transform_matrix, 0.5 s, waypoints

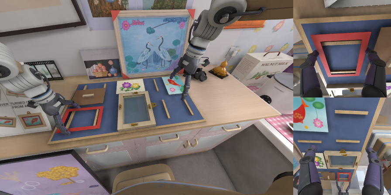R 435 -212 144, 1 18 -98, -100 2 0, 126, tips 0 -76 145, 0 75 146. L 413 290 34, 0 -9 -100, 100 -2 0, 122, tips 0 69 146, 0 -70 147. Base. Head -10 47. Camera 115 -13 444, 67 -12 -73, -17 -99 0
right matrix: -0.020 -1.000 0.006 0.435 -0.983 0.021 0.181 -0.212 -0.181 -0.002 -0.983 0.144; gripper: 0.126; thumb: 0.000 -0.076 0.145; index: 0.000 0.075 0.146
left matrix: 0.023 1.000 0.000 0.413 0.996 -0.023 -0.089 0.290 -0.089 0.002 -0.996 0.034; gripper: 0.122; thumb: 0.000 0.069 0.146; index: 0.000 -0.070 0.147
base: 0.000 0.000 0.000
head: -0.170 0.820

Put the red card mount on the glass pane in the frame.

left matrix: -0.114 0.993 0.010 0.411 0.990 0.114 -0.085 0.264 -0.086 0.000 -0.996 0.091; gripper: 0.107; thumb: 0.000 0.053 0.149; index: 0.000 -0.045 0.152
base: 0.000 0.000 -0.001
